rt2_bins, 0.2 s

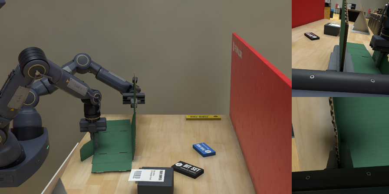R 427 -59 15, -1 0 -100, 100 4 -1, 3. L 602 114 142, 5 -100 1, -100 -5 5, 2. Base. Camera 665 -1451 649, 0 96 -29, 100 -1 -4

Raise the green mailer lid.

0 128 128 128 128 128 128 196 128 128 128 128 128 128 254 128 128 128
